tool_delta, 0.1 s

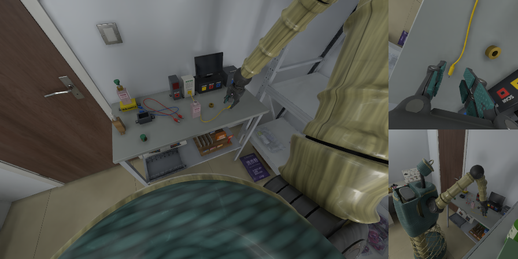R 232 548 650, 1 95 32, -68 -23 70, 42. Base. Head -20 52. Camera 614, 0 79 62, 100 0 0

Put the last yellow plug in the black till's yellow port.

R498497504500500501500 B500500500 E500500
